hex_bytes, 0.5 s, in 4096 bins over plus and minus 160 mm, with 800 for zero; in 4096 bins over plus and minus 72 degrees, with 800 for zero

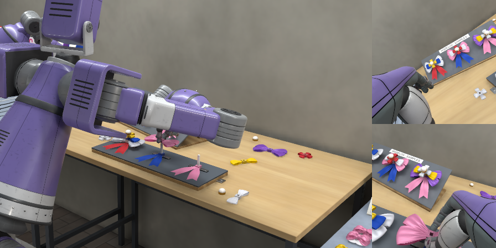R -64 605 1648, -30 93 23, 62 0 78, 4, tips 15 32 125, 16 60 125, 6 44 73, -10 41 65. L -442 440 1847, 0 100 0, -62 0 -79, 96, tips 15 12 123, 21 -106 124, 4 -106 125, -13 -107 122. Base. Camera 690, 1 32 95, 100 -3 0

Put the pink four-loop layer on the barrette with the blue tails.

7E17FF853800800800FBC800800800800800800800800800800800800800800800800800800000800800800800800800800800800800800800800800800
